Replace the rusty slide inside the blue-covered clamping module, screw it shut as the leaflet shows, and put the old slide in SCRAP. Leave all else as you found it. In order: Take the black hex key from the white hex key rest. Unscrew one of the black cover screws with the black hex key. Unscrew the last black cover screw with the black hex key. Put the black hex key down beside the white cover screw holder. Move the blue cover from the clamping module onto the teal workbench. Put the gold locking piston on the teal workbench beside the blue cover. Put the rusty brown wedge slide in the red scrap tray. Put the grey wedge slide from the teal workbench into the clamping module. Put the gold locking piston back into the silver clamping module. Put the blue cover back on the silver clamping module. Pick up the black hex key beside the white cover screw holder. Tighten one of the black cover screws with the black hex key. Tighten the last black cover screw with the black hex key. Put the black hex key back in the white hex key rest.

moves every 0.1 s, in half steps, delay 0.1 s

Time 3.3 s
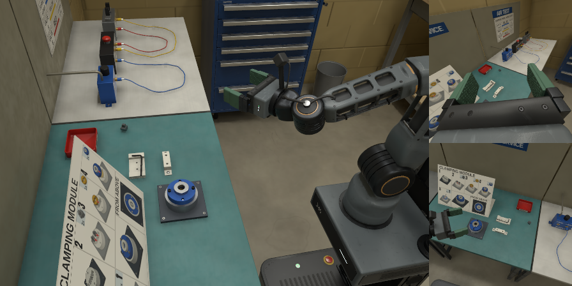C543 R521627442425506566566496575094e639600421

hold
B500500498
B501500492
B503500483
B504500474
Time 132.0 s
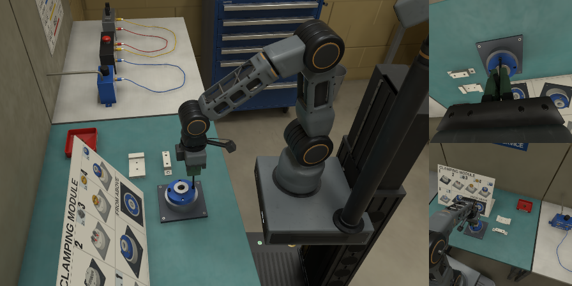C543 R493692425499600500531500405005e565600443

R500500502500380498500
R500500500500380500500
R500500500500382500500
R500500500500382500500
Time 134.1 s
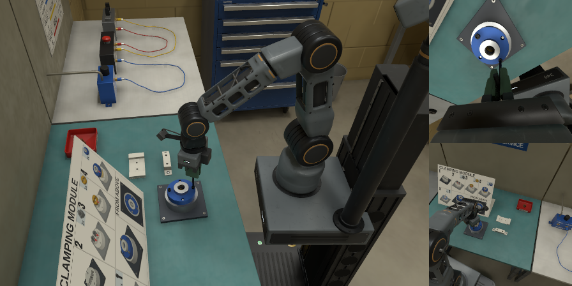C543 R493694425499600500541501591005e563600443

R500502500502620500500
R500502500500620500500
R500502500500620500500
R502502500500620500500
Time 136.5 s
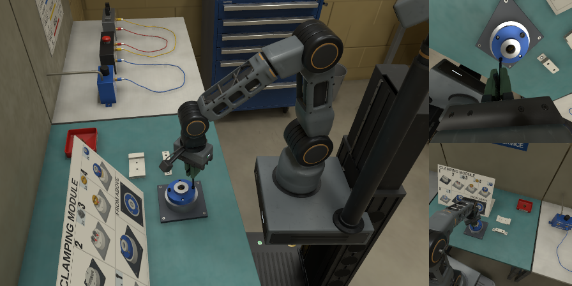C543 R493693425499600500412500548005e564600443

R498500500500384500500
R500500500500382500500
R500500500500380500500
R500500500500380500500
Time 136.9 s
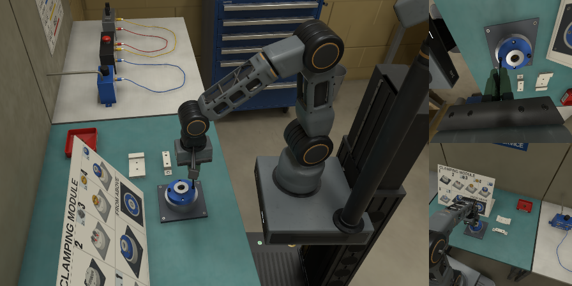C543 R493692425499600500406499467005e564600443

R500500500500380498500
R502500500500382498500
R500500500500380500500
R500500502500380500500
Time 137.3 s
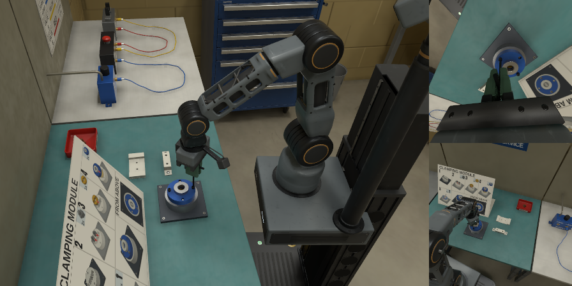C543 R493692425499600500466500406005e564600443

R500500502500380500500
R500500500500380498500
R500500500500382498500
R500500500500380500500
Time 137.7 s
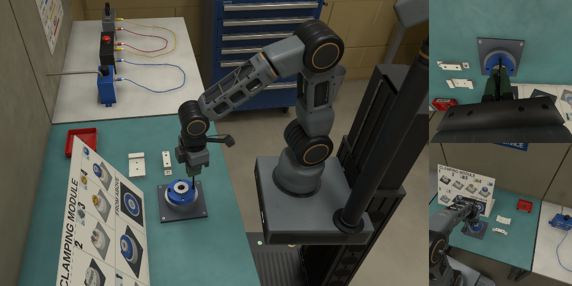C543 R493692425499600500552501414005e564600443

R500500502498382500500
R500500502500382500500
R500500500500380500500
R500500500500380500500
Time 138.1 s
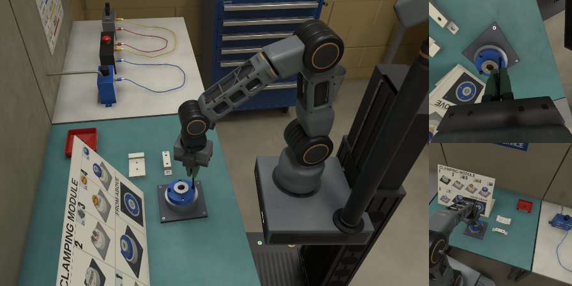C543 R493692425499600500599501485005e564600443

R500500500500380500500
R500500500500382500500
R500500500500380500500
R500500500500380500500
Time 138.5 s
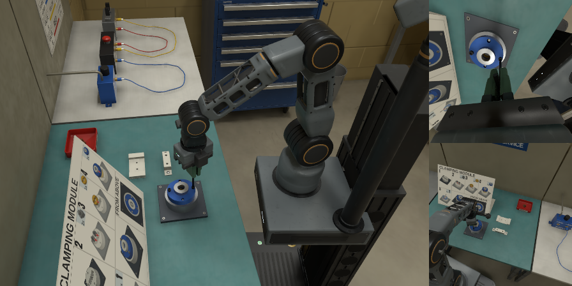C543 R493692425499600500574501567005e564600443

R498500500500380500500
R498500500500388498500
R500506500500430500500
R500514500500474500500
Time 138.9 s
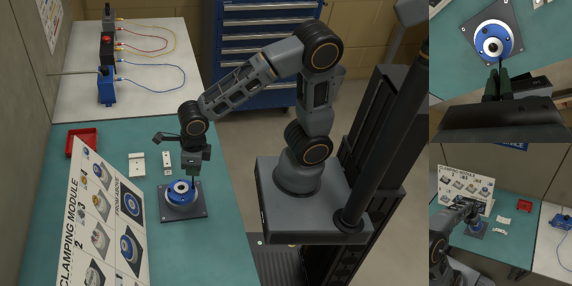C543 R493693425499600500501500600005e564600443

hold
R500504500
hold
hold
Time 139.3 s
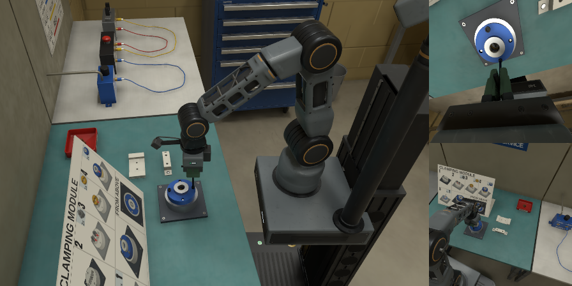C543 R493694425499600500497500600005e563600442

R500502500500548500500
R500502500500598500500
R500502500500618500500
R500502500500620500500
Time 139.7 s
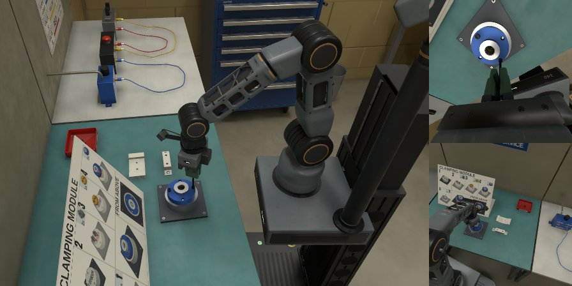C543 R493694425499600500541500591005e563600442

R500502500500618500500
R500502500500618500500
R500502500500620500500
R500502500500620500500
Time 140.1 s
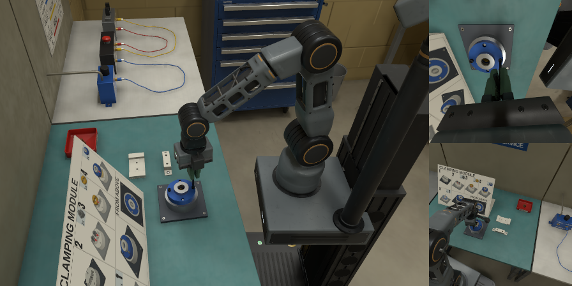C543 R493694425499600500597501526005e563600442

R502502500500620500500
R502502500500620500500
R502502500500620500500
R500502500500618500500
